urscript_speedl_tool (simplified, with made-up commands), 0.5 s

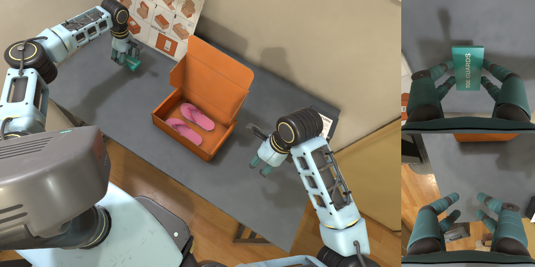R 244 603 212, 0 100 0, 59 0 81, 30, tips 19 -23 131, 19 23 131, -19 23 131, -19 -23 131. L -227 731 682, 1 100 1, -52 1 -85, 45, tips 19 30 130, 19 -31 131, -19 -30 131, -19 31 131. Base. Camera 1564, 9 90 44, 99 -11 0

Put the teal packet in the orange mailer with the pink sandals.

right: speedl(in_tool([0.000, 0.000, 0.000, 0.00, 0.00, 0.00]), a=5)
right: rq_move(186)
right: set_thumb([0.000, 0.000, 0.000])
right: set_index([0.000, 0.000, 0.000])
right: set_middle([0.000, 0.000, 0.000])
right: set_ring([0.000, 0.000, 0.000])
left: speedl(in_tool([0.002, 0.000, -0.001, 0.00, 0.00, 0.00]), a=5)
left: rq_move(187)
left: set_thumb([0.000, 0.000, 0.000])
left: set_index([0.000, 0.000, 0.000])
left: set_middle([0.000, 0.000, 0.000])
left: set_ring([0.000, 0.000, 0.000])
set_base([0.000, 0.000, 0.000])
